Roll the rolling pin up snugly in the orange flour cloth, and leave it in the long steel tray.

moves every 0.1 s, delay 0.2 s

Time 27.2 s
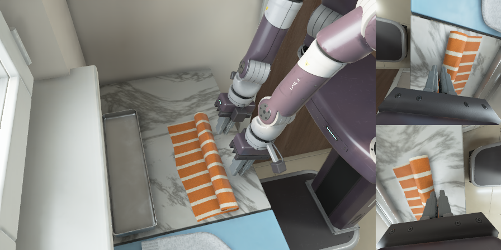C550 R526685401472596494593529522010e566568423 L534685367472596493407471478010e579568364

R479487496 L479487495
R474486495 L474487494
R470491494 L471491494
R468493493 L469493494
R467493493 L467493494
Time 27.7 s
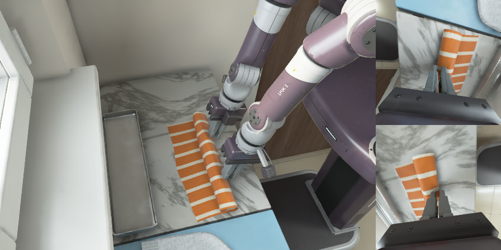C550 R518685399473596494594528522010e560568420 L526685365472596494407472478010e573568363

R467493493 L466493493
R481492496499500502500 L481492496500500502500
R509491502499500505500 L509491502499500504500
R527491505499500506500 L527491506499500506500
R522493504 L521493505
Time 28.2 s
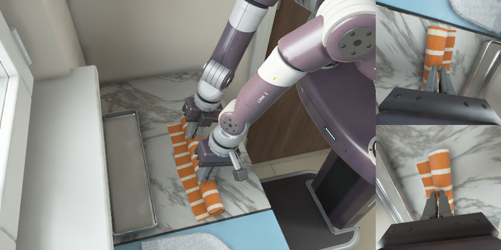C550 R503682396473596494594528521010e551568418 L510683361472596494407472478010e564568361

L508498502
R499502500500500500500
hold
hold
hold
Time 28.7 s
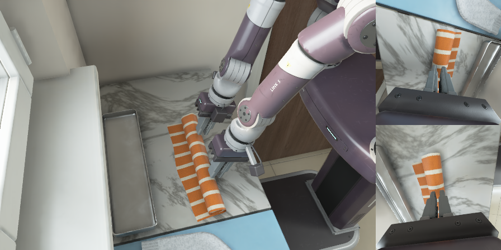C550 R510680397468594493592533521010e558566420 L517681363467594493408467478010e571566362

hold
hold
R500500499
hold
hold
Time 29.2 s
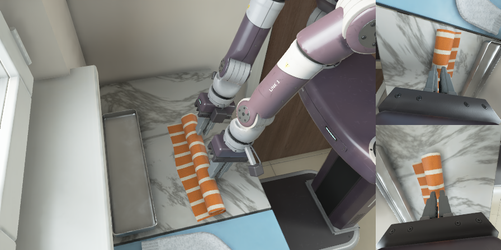C550 R510680397468594493592533521010e558566420 L517681363468594493408467478010e571566362

hold
R515509503500500501500 L515509503499500501500
R526519506499500502500 L526519505499500502500
R522523505 L522523504
R507519502 L507519501
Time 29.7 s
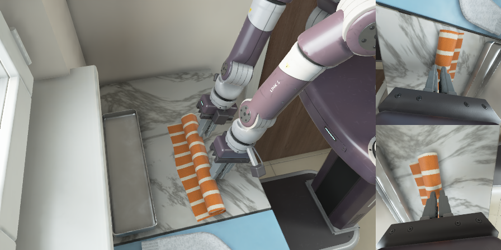C550 R513683398467594493592534521010e559567420 L521684363467594492408466479010e572567363

R490507499 L490507497
R479492496 L479492495
R474487494 L474487494
R472489494 L472489494
R469491494 L470491494
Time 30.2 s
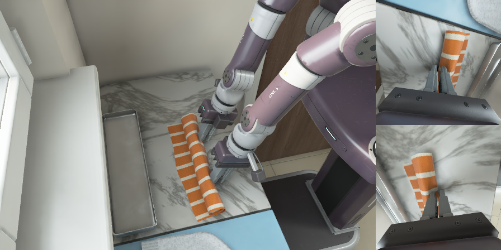C550 R510686397466594492591535521010e560572421 L518687363466594492409465479010e573572363

R467492493 L468492494
R466492493500500501500 L466492493
R470492494 L470492494
R492492498500500503500 L492492499499501503500
R516491503499500505500 L516491504499500506500
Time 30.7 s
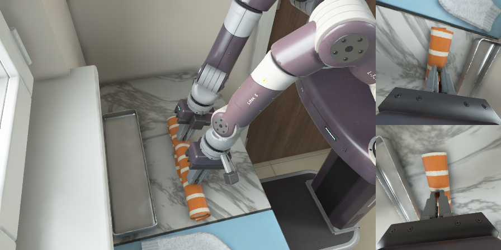C550 R494683394466594492592534521010e548571418 L502683359467594492409466479010e562571361

R531494506499500506500 L530495507499500507500
R532506506499500505500 L531506507499500505500
R527518505499500504500 L527517506499500503500
R516524504 L517523503500500501500
R505521502 L505521500
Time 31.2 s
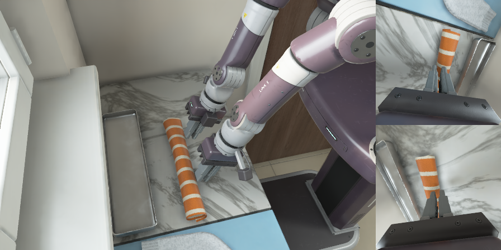C550 R503682395459591491588542520010e556570420 L510683361459591490412458480010e569570362

R492508499 L492508497
R482493497 L482492495
R475487495 L475487494
R473489495 L472490494
R470491494 L470492494
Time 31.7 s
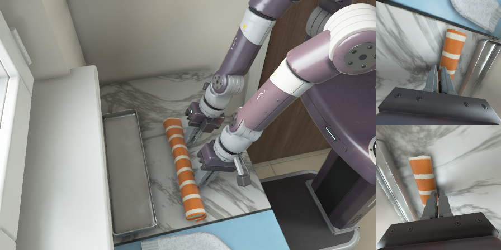C550 R500686395458590491588543520010e556576420 L508687360458590491412457480010e569576362

R467492493 L468492493
R466491492 L466491493
R467490493500500501514 L468490494500500501513
R480488497499500504500 L481488495499500504500
R497487502499500506519 L498487497498500506519
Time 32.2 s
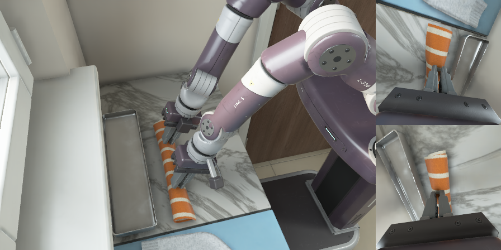C550 R483683391459591491589542520010e545575417 L491683356459591491412458480015e558575360

R511489504499500506500 L511489499499500506500
R517495503499500505508 L517495500499500505507
R515501502499499503500 L516501499
R511503501 L512503499500500502500
R506503501 L507503499
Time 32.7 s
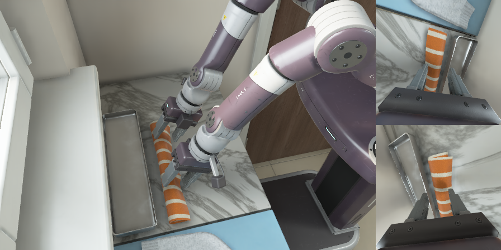C550 R484679392452587489585549520050e548573418 L493679355452587489415451481050e561573359

R503501501
hold
hold
hold
R498504500 L499504500
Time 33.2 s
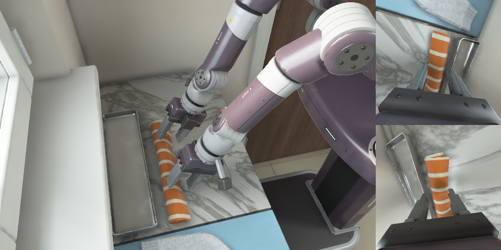C550 R486680392452587489585549520050e550573419 L495680355451587489416450480050e564574359

R495509500 L495509500
R492514500 L492514500
R490515500 L491515500500499500500
R492513500 L493512501
R495508500499499501485 L495507501500500500485
R499505500 L499505501
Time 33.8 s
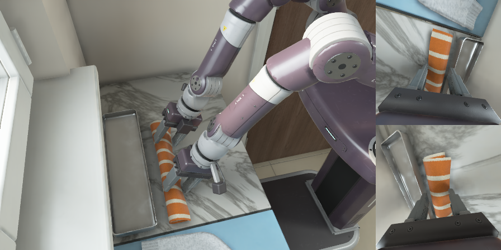C550 R483685392452587489585549520050e546578418 L492686355452587489416450480050e560579359

R502503501 L502505500
R503502501
hold
hold
R501500500501500500490 L501500500500500500490
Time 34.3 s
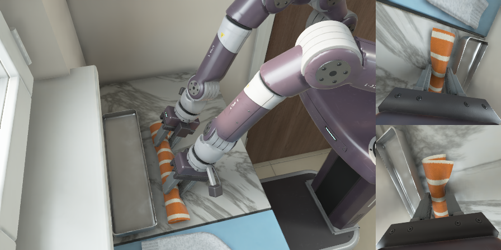C550 R482688392451587488584550520035e546582418 L491689355452587489416450480035e559582359

R501500500501500500490 L501500500500500500490
R501501500500500500490 L501500500500500500490
R501501500500500500490 L501500500500500500490
R501500500500500500490 L501500500500500500490
hold
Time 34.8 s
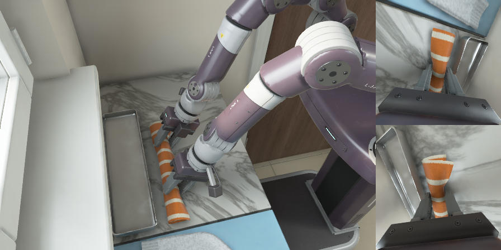C550 R482689392451586488584550520034e545582418 L490689355451587489416450480033e559582359

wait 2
L502499500
R503494501 L503493501
R505486501 L504486501
R502477501 L502478500500500501500
R499474500499500502500 L500474500500500502500
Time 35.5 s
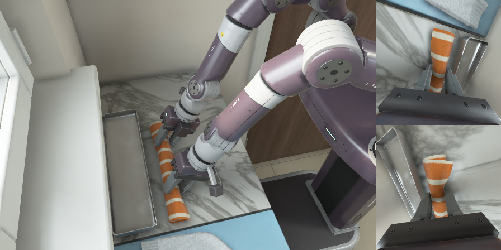C550 R482687392451587488584550520034e546581418 L491688355452587489416450480033e559581359

R497479499 L497478499499500503500
R496486499500500502500 L496486499
R497493500500500502500 L497493499
R499497500 L499497499500500501500
hold
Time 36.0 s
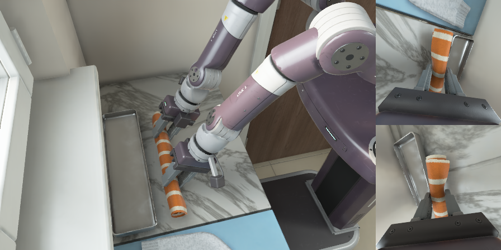C550 R481678392449585488583552520034e548574419 L490678355449585488417448480033e562574359

hold
hold
L501499500
hold
R495498501500500498500 L495498500500499499500
R488498501501500497500 L488498500500499497500
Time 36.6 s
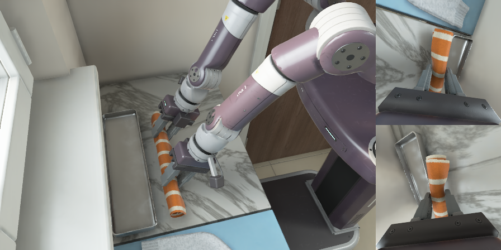C550 R480677392448585487582553520034e548574419 L489678355449585488417447480033e562574359

R482501502501500496500 L483500501501499495500
R479500502501500496500 L480500501501499496500
R480498502501500496500 L480498501501500496500
R480496502501500496500 L481497501501500497500
R477498502501499497500 L479498502501499497500
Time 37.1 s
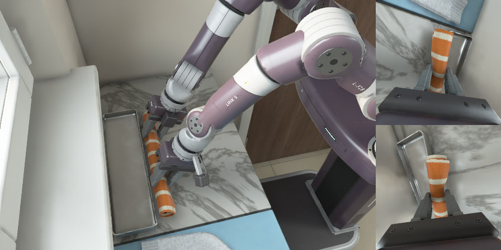C550 R473678392454588489586547521034e543575419 L482678355454588488415453479033e557576359

R470501502501499497500 L470502502501499497500
R464505503501499497500 L464506503501499497500
R468510502500499497500 L468511502501500497500
R477513501500500497500 L478513501501500497500
R488514500501500496500 L489513500501500496500
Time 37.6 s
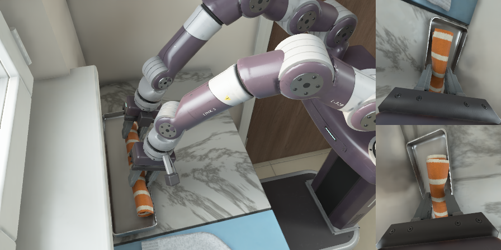C550 R458679393461591490588540523034e535585420 L467680356461591490412460477033e550587359

R496513499502500495500 L497513500501500495500
R499511499 L500511500
R500507499 L501508500
R501503500 L501503500
hold
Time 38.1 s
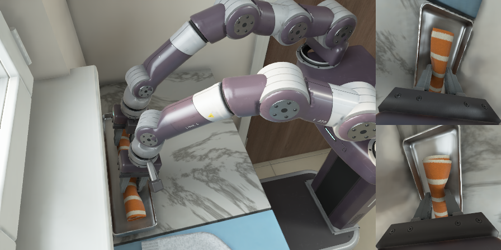C550 R453687393467594492591534524034e529599420 L462687356467594491409466476033e544602359

hold
R500499499500500500510 L501499500500500500510
R500498499500500500516 L500498500500500500516
R500497500 L500497500
R501494500 L501495500
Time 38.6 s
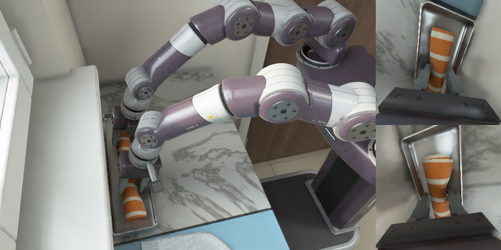C550 R453687392467594492591534524050e529600420 L462688356467594491409466476049e544603359

R503490501 L503490500
R506484501 L506484501
R510476503 L511476502
R516469504500500500503 L517469502500500500503
R524463509500500499500 L525463502501500499500
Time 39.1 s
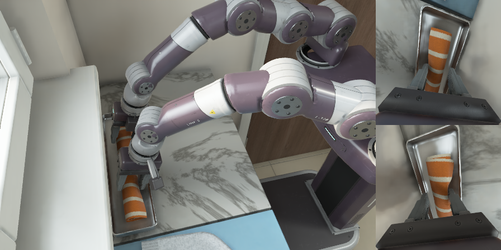C550 R454683393467594492591534524049e530597420 L463683356467594491409466476049e545600359

R530461513500500497500 L533461501501500497503
R534464516501500496500 L538464500501500496500
R534470518501500495503 L539470500501500495500
R531477518501500495500 L536477500501500495500
R526484515501500496500 L530484499501500496500
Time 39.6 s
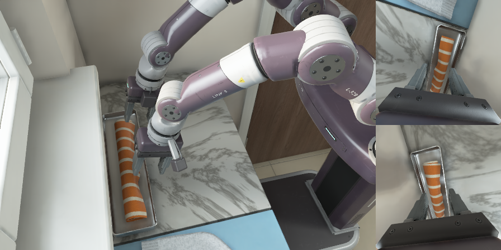C550 R467665399470595492592531524056e539577424 L478665357470595492408469476054e555578359

R519490511501500497500 L522490499500500497500
R513494507501500498500 L515494499500500497500
L508497500
R503499501
hold
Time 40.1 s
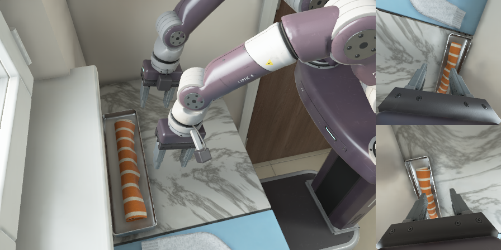C550 R477659405474596493593527524055e547566429 L490659357475597493407474476054e564568358

hold
hold
hold
hold
hold
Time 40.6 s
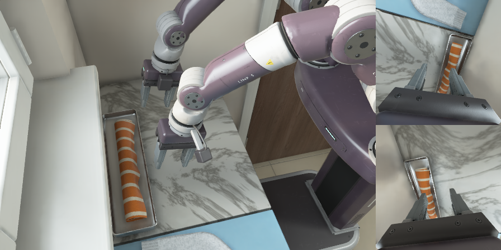C550 R477659405475597493593526525055e547566429 L490659357475597493406474476054e564567358

hold
hold
hold
